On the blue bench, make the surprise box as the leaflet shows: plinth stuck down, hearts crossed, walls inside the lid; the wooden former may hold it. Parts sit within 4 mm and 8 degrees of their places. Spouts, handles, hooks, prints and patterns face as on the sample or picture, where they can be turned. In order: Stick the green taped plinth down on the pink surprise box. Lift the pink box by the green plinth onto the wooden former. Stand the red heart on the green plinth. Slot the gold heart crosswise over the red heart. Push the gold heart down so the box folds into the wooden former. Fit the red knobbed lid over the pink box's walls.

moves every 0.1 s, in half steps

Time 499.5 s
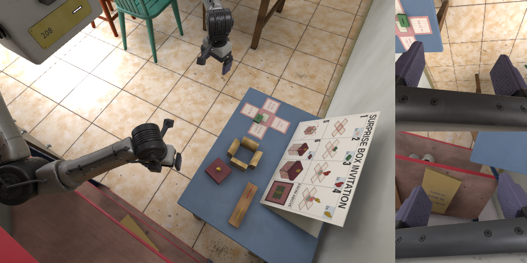C563 R470669304503600502599498487094e390632282 L516659400500600499429501570094e499621480

hold
R501500504 L500500500500514500500
R504498512 L500500500500536500500
R508496525500500502500 L500500500500562500500
R512494538 L500500500500588500500
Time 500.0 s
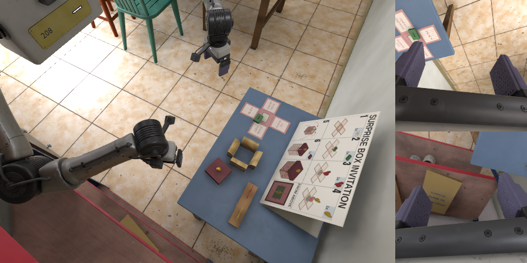C563 R471668308502600502599499487094e392632283 L516659400500600499457501590094e499620480

R517490554500498502500 L502500500500602500500
R521488567501498504500 L500500502500606500500
R525488575 L500498502500608500500
R526488581501500504500e552498534 L500498500500608498500e509478503
R520490582501498504500e553484526 L500500500500608498500
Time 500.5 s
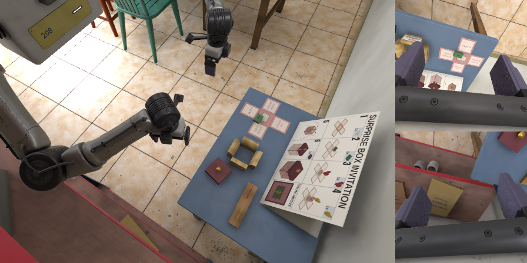C563 R477665327499600503599502488094e403633291 L516659401501600499552500585094e501616481

R515494581501498504500e547486527 L500500500500608500500
R505504578 L500500500500608500500
R494514574500500502500 L500500500500606500500
R482524572 L500500500500606500500
R473532569500498500500 L500500500500606500500
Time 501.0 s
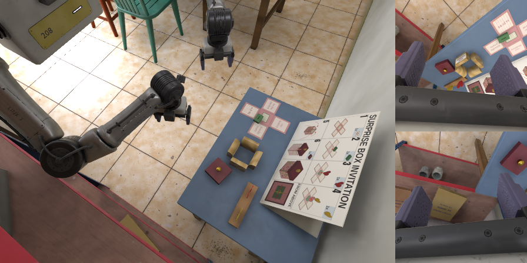C563 R476668348497600502599503489094e411635300 L516659400500600499600500502094e502612481

R467538568 L500500500500606500500
R462540567 L500500500500606500500
R461542567 L500500500500608498500e506482499
R461542567e492530528 L500500500500608498500
R460540567 L500500500500606500500
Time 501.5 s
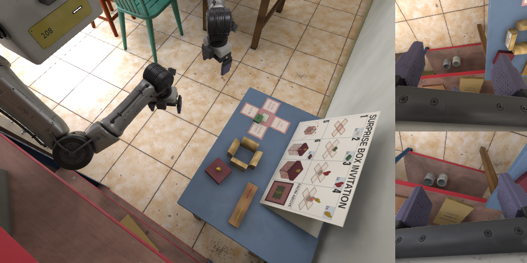C563 R466680366497600502599503490094e409644308 L516659401500600499556499417094e504608481

R460540565 L500500500500608500500
R460542567500498500500 L500500500500608500500
R461542567 L498500500500608500500
R464540565 L500500500500592500500
R464540563 L500498500500572498500
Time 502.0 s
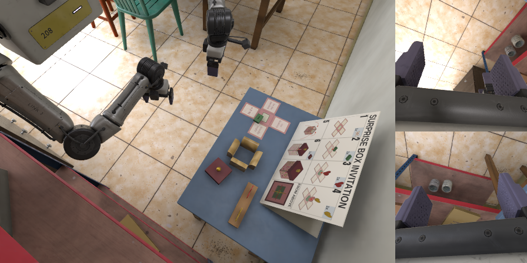C563 R455691384497600502600503491094e406653318 L516659400500600500467500406094e504606481

R469534556 L500500500497546496500
R473528545 L500500502497522492500
R481520532 L501500504494512487500
R487514520 L501498506489514480500
R494506511 L501498508484518476500
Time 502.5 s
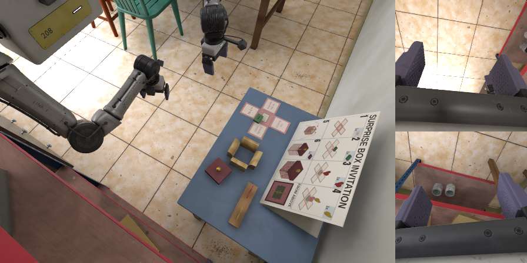C563 R450697393497600502600503491094e404658326 L516658401512599492447500415094e503605485

R497502505 L501498508482520475500
L499496506481520473500
L499496506479520473500
L499496506480520475500
L499496506478520477500
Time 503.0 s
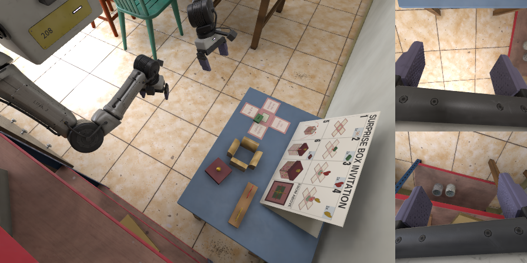C563 R449697394497600502600503491094e404658326 L516657403532590470432500427094e498605497

L499494506476520478500
L499494506476522478500
L497494507476522478500
L497496507474520480500
L495494507473520482500
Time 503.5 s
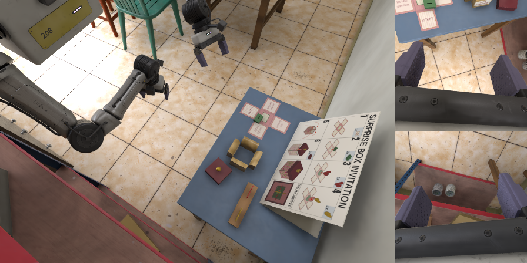C563 R449697394497600502600503491094e404658326 L515656405540573444419500442094e491604509

L495494507473520482500
L497494507473520482500
L497494505471520483500
L495492505469520485500
L493492507469520487500
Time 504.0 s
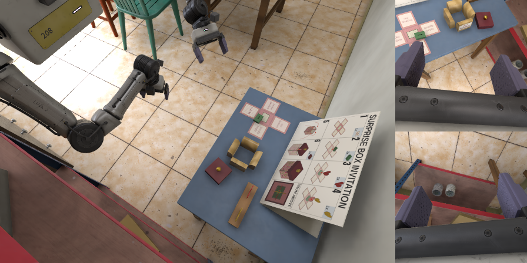C563 R449697394497600502600503491094e404658326 L514654406536548420409500458094e484604518

L495492507474518488500
L495494505478516491500
L494494503481514493500e474528514
L494496503481512493500
L494496503481512495500
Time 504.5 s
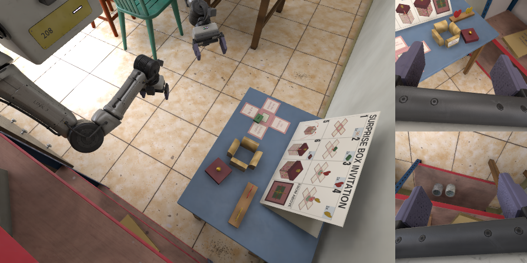C563 R449697394497600502600503491094e404658326 L512652408527529408404500472094e476611523

L497496505483512495500
L497494505483512495500e450568504
L496484501485514496500
L491474493491518497500
L493458481502522498500
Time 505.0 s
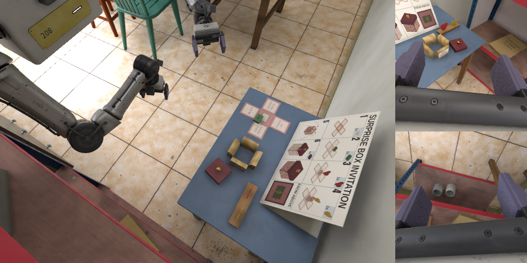C563 R449697394497600502600503491094e404658326 L510648407514518403401500486094e467623524

L491450473512522502500
L491446471518520501500e559426486
L489448473520520501500e546446482
L487450472520520501500e539464477
L489444469524520500500e538476471
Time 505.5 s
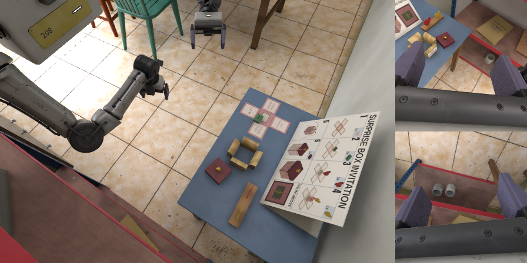C563 R449697394497600502600503491094e404658326 L507634400495535406400500505094e481608520

L488436465526524500500e542484461
R500500500 L488432463528526497500
L488432462528526495500
L488432463527524493500
L488436465525524492500
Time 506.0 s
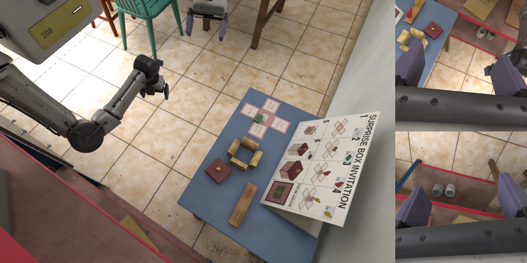C563 R449697394497600502600503491094e404658326 L504616390477558422404500528094e493604506

L491448473521520492500
L493464481515514495500
L496480490508508499500
hold
hold
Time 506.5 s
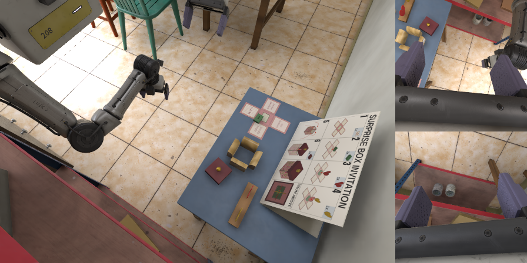C563 R449697394497600502600503491094e404658326 L503609387472566430407500537094e500602496

hold
B504500500
B516500500
B531500500
B545500500
B554499500
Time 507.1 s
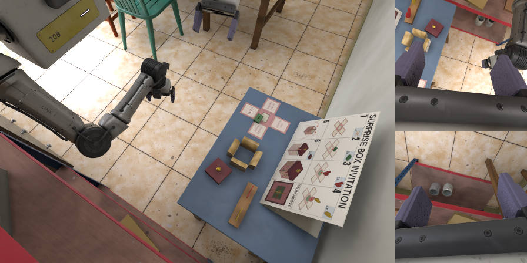C563 R459697388497600502600503491094e414658320 L513609381472565430407500537094e510602490

B558499499
B557500499
L500500500 B552500500
B541500500
B527500500
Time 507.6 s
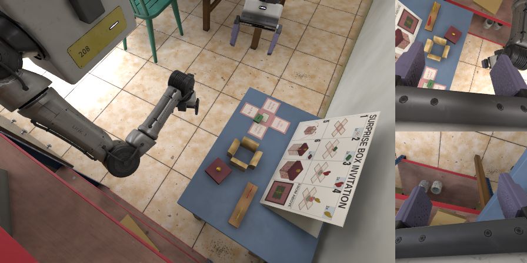C563 R484697372497600502600503490094e438658305 L538609365472565430407500537094e534602474

B512499500
hold
hold
hold
hold
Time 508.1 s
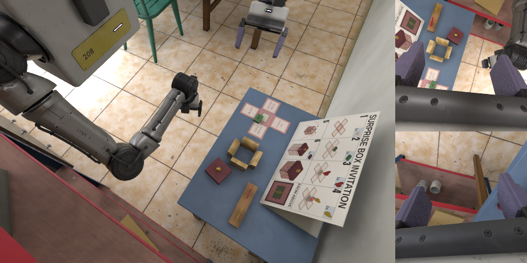C563 R486697371497600502599503491094e440658303 L539609364472566430407500537094e536602473

hold
hold
hold
R500502500 L500502500
R500506500e500506500 L500506500e500506500
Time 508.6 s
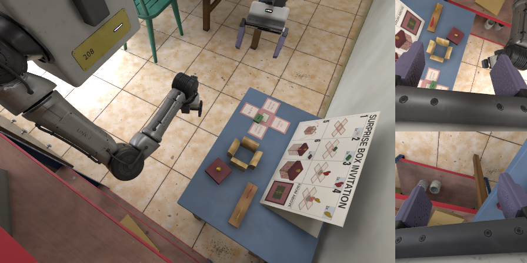C563 R486697371497600502599503490094e440658303 L540610363472565430407500537094e536602473

R500514500e500514500 L500514500e500514500
R500522500e500524500 L500522500e500522500
R500528500e500530500 L500530500e500530500
R500536500e500536500 L500536500e500538500
R500544500e500540500 L500542500e500542500
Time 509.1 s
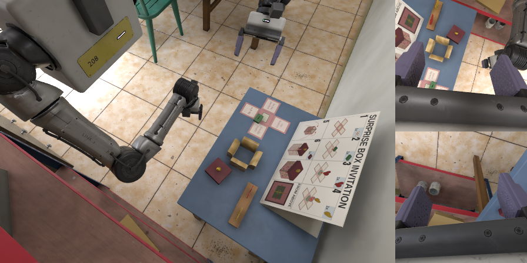C563 R486705371497600502599503490094e440665303 L540617363472565430407500537094e536609473

R500550500e498544500 L500550500e498544500
R500550500e496544501 L500550500e498544502
R500544500e498542500 L500544500e500542500
R500540500e500540500 L500540500e500540500
R500538500e500540500 L500540500e500540500
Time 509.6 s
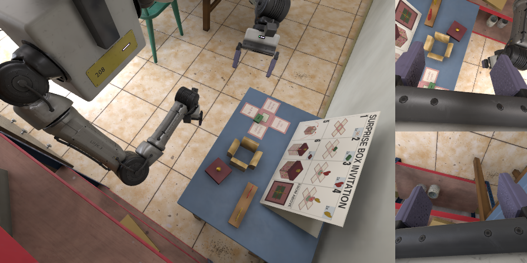C563 R486717371497600502599503490094e440677304 L540630363472565430407500537094e536620473

R500540500e500540500 L500540500e500540500
R500538500e502540500 L500538500e500540500
R500540500e502540500 L500540500e500542500
R500540500e500540500 L500540500e500540500
R500538500e500540500 L500538500e500540500
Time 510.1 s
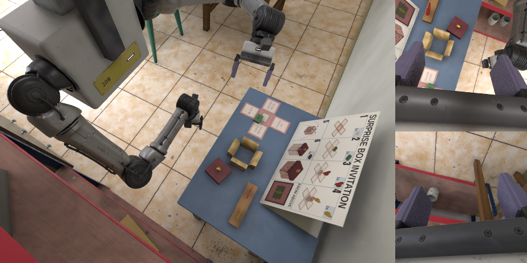C563 R486728371497600502599503491094e440687303 L540641363472565430407500537094e536631473

R500540500e500540500 L500540500e500540500
R500542500e500540500 L500542500e500540500
R500540500e500540500 L500540500e500540500
R500538500e500540500 L500538500e500540500
R500538500e500540500 L500538500e500540500
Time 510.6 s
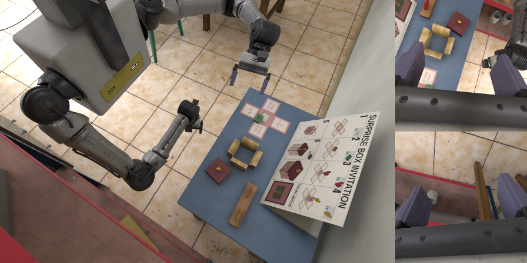C563 R486739371497600502599503490094e440698303 L540652363472565430407500537094e536642473

R500538500e500540500 L500540500e500540500
R500542500e500540500 L500542500e500540500
R500542500e500540500 L500542500e500540500
R500538500e500540500 L500538500e500540500
R500538500e500540500 L500538500e500540500
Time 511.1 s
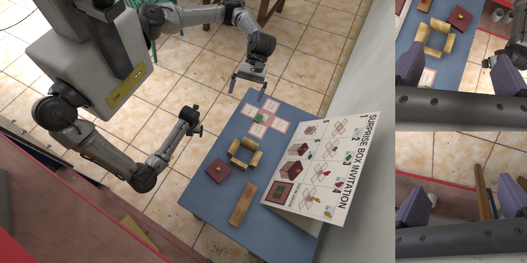C563 R486750371497600502599503490094e440709303 L540662363472565430407500537094e536653473

R500540500e500540500 L500538500e500540500
R500540500e500540500 L500540500e500540500
R500540500e500540500 L500540500e500540500
R500540500e500540500 L500540500e500540500
R500540500e500540500 L500540500e500540500
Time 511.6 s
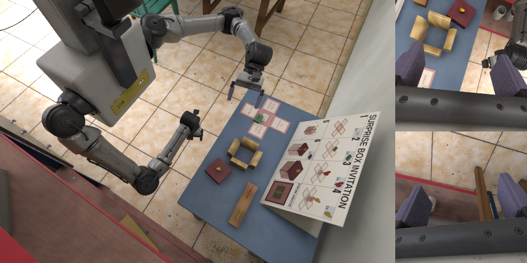C563 R486761371497600502599503490094e440720303 L540673363472565430407500537094e536664473

R500540500e500540500 L500542500e500540500
R500540500e500540500 L500540500e500540500
R500538500e500540500 L500538500e500540500
R500538500e500540500 L500538500e500538500
R500538500e502540500 L500538500e500538500
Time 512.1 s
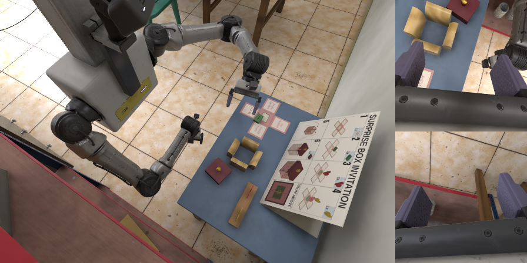C563 R486771371497600502599503490094e440731303 L540684363472565430407500537094e536675473

R500534500e504540497 L500534500e502538500
R500526500e504536497 L500526500e502534498
R502518500e502524500 L500518500e502522500
R500510500 Le500510500
R500504500 L500504500
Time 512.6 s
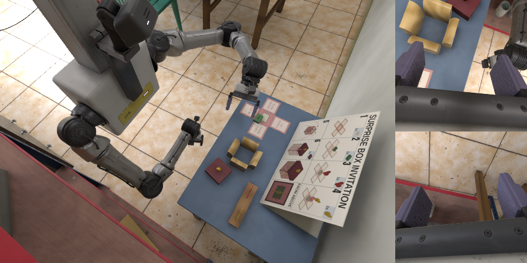C563 R486777371497600502599503490094e441738303 L540689364472565430407500537094e536682473

hold
hold
hold
L509506505500502500460
L522514512500504500460
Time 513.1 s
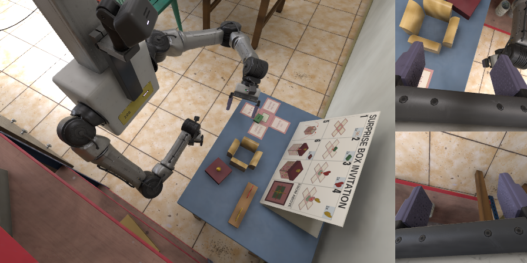C563 R486777371497600502599503491094e441738303 L541690364471566430407500538094e536682473

L538528522500510500460
L552540532500514500462
L563552538498516500500
L570560541498518500500
L569566539500518500500
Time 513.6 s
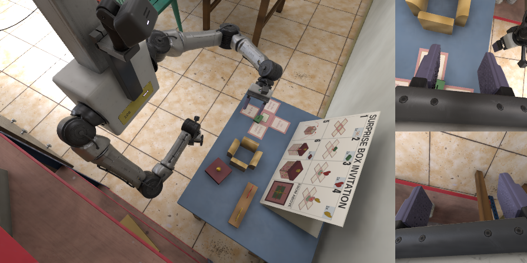C563 R486777371497600502599503490094e441738303 L557703374462565434414500550052e535686474

L567568537500518500500
L558566533500518500500
L549558528500514500500
L536544520500510500500
L522528512500506500500
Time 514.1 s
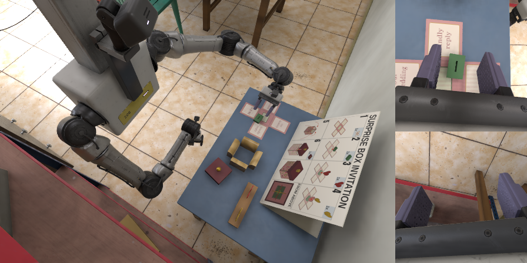C563 R486777371497600502599503490094e441738303 L570717381453564439421500561052e535692469

L509514507
hold
hold
hold
L500506498500502500492
L497514496
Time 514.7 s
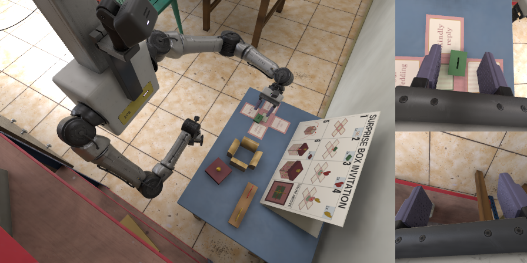C563 R486777371497600502599503490094e441738303 L571719382452564440422500562052e536692468

L493526493
L492536491
L492538489
L492534491
L495524495502500498500
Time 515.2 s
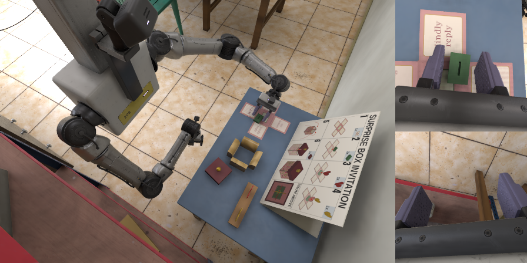C563 R486777371497600502599503490094e441738303 L569727379452564440422500562044e535696466

L498514498
L500506500500500500500
hold
hold
L500498498500500500460
L500500500500500500460
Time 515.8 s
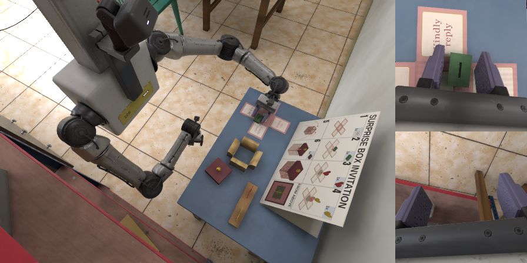C563 R486777371497600502599503490094e441738303 L568729379452565440422500563044e535697466

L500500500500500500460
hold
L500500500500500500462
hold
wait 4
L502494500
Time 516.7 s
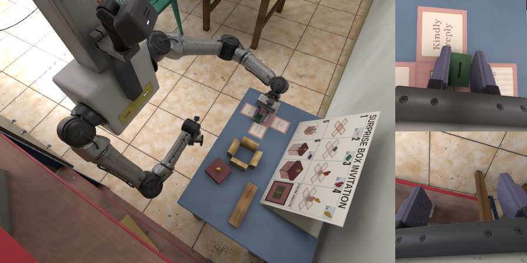C563 R486777371497600502599503490094e441738303 L568729379452565440422500563029e535697466

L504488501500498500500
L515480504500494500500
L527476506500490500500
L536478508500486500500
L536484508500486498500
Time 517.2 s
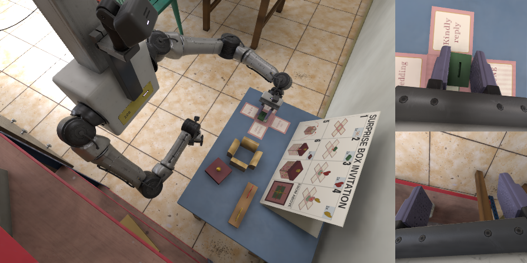C563 R486777371497600502599503490094e441738303 L573724380456564437418500557030e535695466

L525494506500490498500
L512500502
L504502499500498500500
hold
hold
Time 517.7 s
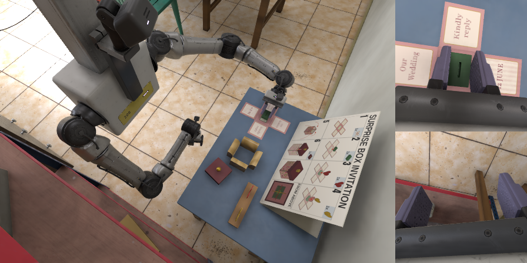C563 R486777371497600502599503490094e441738303 L577724381460565435415501553029e536694466

L500500502
hold
hold
L500506500
L500514500500500502500
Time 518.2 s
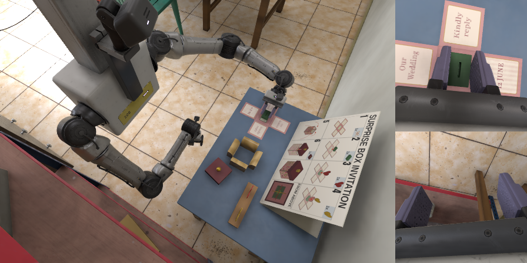C563 R486777371497600502599503490094e441738303 L577724381460565435415500553029e536694466

L500522502
L498526502
L498526500
L500522500
L502516500
L500518500
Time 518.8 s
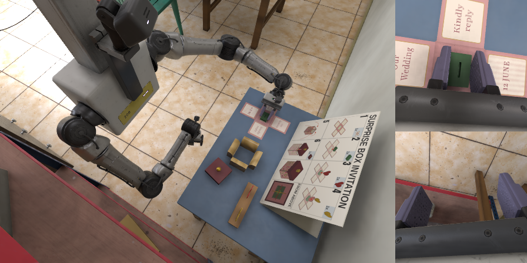C563 R486777371497600502599503491094e440738303 L577729381460565435415500553029e535696466

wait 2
L500512500
L500506500
L500494500
L500482500
L502476500
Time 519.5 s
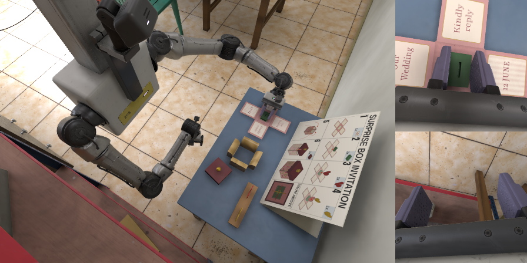C563 R486777371497600502599503490094e441739303 L577727381459564435415500553029e535696466

L502482500
hold
hold
L498500500
hold
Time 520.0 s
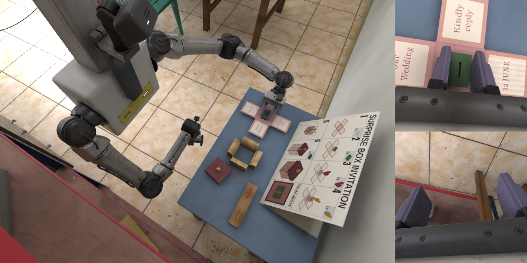C563 R486777371497600502599503490094e441738303 L577725381459564435415500553029e535695466

L500498500
L500486500
L500472498
L497456492
L489444482e508476501
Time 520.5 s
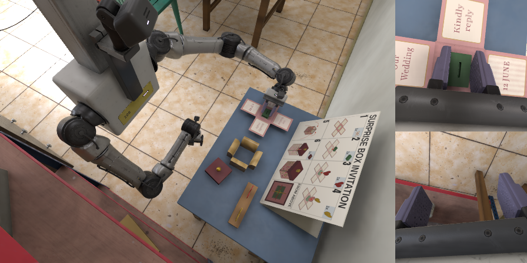C563 R486777371497600502599503491094e441738303 L576718380460565435415500553029e536693466

L475450460e511480492
L463466439
L452484421
L445492412
L442500406
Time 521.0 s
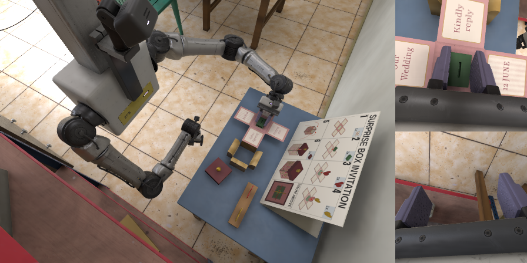C563 R486777371497600502599503490094e441739303 L565712361459565435415500553029e539692460

L442500408
L442500408
L444500410
L447500416
L455498424
